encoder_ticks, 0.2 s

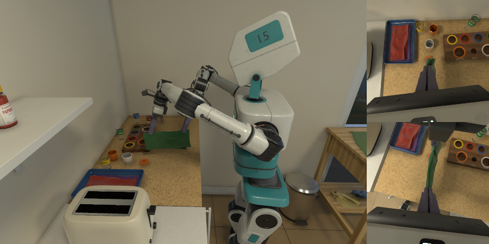R joints 112 28 -87 120 94 -87 79, 399 -42 202, 33 11 -94, 26 -97 -2, 2. L joints 119 2 -109 71 -77 80 -101, 570 3 203, 34 9 -94, 26 -97 0, 2. Torso joints 395. Base. Camera 222 891 729, 17 -88 -45, -98 -18 -3
3321,2367,1063,3417,3116,1060,2943,2,3400,2076,803,2854,1169,2959,904,2,395,0,0,2048

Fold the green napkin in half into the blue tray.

3317,2316,1069,3398,3106,1073,2994,0,3412,2138,799,2929,1154,2944,906,0,395,0,0,2048
